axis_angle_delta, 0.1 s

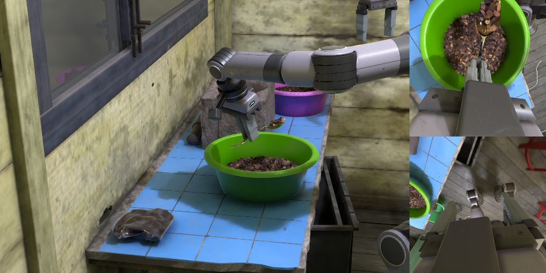R 396 77 332, 0 0 -100, 0 -100 0, 94. L 335 547 159, 6 -39 -92, -98 -17 0, 8. Camera -940 1460 747, 80 -49 -35, -53 -85 -3

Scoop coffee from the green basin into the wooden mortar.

right position: 0.0 0.0 0.0
left position: 0.0 0.1 0.0; rotation: -0.51 0.77 -0.37 0.2; gripper: 0.0
